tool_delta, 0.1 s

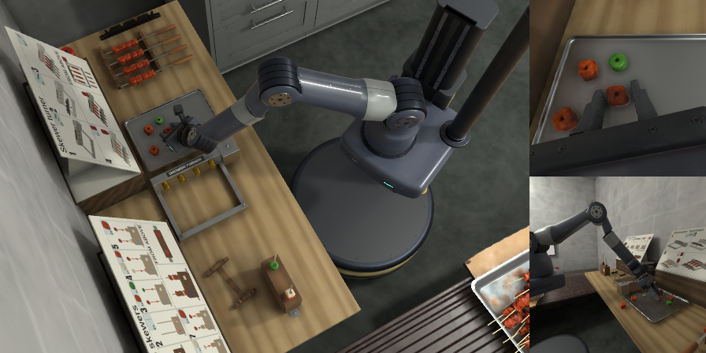R -274 1598 830, -55 69 47, 65 0 76, 37. Base. Camera 1621, 1 92 39, 100 -2 0

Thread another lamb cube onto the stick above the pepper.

R500500500500500500500 B500500500
